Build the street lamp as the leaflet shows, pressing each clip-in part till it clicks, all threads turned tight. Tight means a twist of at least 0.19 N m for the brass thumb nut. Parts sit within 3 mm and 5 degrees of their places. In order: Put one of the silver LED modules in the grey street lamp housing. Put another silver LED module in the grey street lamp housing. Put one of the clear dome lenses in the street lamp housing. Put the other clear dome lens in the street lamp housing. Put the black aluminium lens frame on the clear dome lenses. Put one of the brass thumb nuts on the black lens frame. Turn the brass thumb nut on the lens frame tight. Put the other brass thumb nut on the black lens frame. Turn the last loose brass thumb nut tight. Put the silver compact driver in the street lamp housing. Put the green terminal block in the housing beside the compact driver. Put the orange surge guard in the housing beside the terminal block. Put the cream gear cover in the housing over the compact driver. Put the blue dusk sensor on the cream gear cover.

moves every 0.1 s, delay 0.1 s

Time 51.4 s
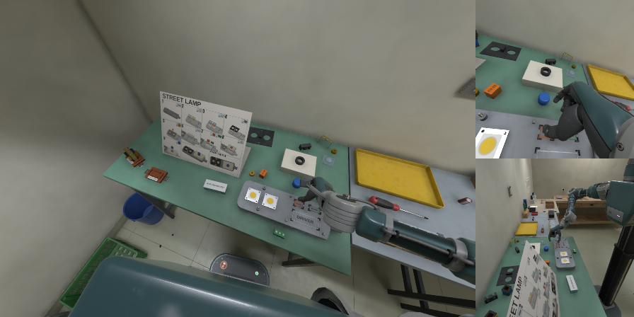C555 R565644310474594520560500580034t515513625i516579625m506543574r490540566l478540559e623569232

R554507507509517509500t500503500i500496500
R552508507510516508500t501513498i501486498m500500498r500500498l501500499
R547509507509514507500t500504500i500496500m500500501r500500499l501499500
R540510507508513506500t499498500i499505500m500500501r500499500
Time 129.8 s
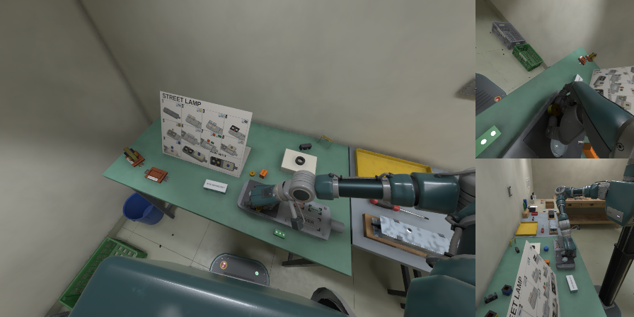C555 R519654297498600502400498509015t516527607i519568608m506545569r490542562l479541556e610564273

Rt488503500i511495500
Rt494505500i506494500
Rt502508499i499492498
Rt507512497i493489496
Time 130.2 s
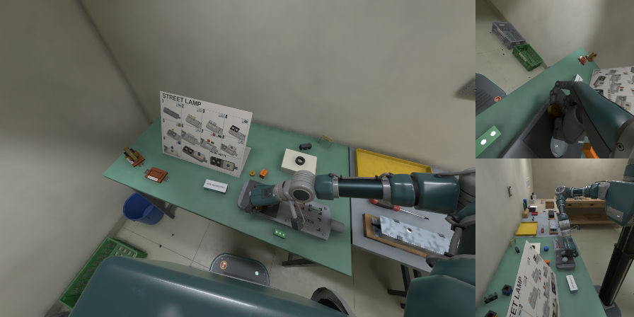C555 R519654297498600502400498509008t504530607i531562608m506545569r490542562l479541556e610564273

Rt508512497i493489495
Rt508508498i494491496
Rt509507497
Rt510507496i494491494
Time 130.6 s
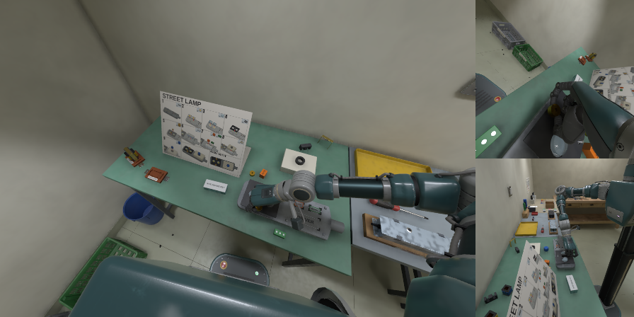C555 R519653297498600502400498509004t506534607i528561609m506545569r490542562l479541556e610564273

Rt509508495
Rt509509495i494490494
Rt509509495i495490494
Rt509509495i495489494
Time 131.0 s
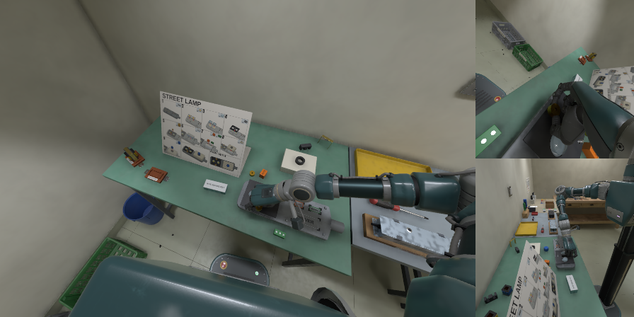C555 R519653297498600502400498509008t511532608i524563610m506545569r490542562l479541556e610564273

hold
Rt507510494
Rt502498499i499501499
Rt501497499i500504499
